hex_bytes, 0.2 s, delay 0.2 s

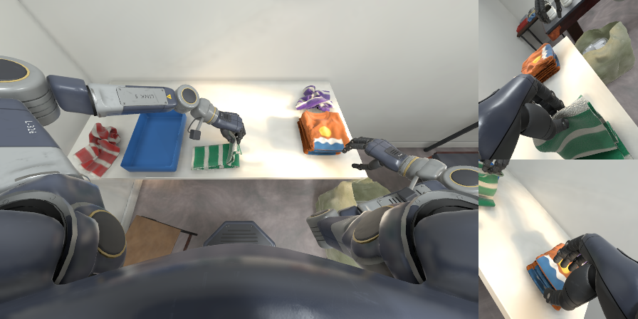R 391 489 266, -19 93 32, -46 -37 80, 44, tips 15 17 124, 21 76 126, 4 77 126, -13 77 122, -27 79 109. L -13 512 355, 16 99 1, -99 16 -1, 5, tips 15 -34 125, 21 -54 126, 3 -53 127, -13 -48 122, -28 -49 110. Base. Head 0 62. Camera 667, 0 88 47, 100 0 0

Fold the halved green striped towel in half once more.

8008008008008008008938008008008008008008008008008008008008008008007F98E481082F800800FFF800800800800800800800800800800800800800800800800800800800800
